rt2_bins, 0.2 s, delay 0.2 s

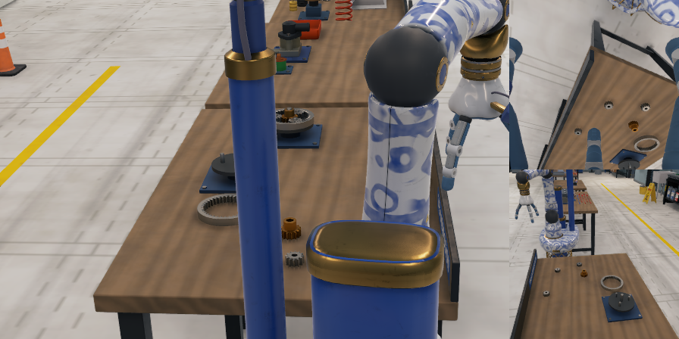R 339 -103 289, 0 0 -100, 0 100 0, 142, tips 0 -82 147, 71 41 147, -71 41 147. Base. Camera -953 -93 821, 89 24 -38, 24 -97 -6

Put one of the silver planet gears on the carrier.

0 128 128 128 128 128 128 0 128 128 128 128 128 128 128 128 128 157 149 136
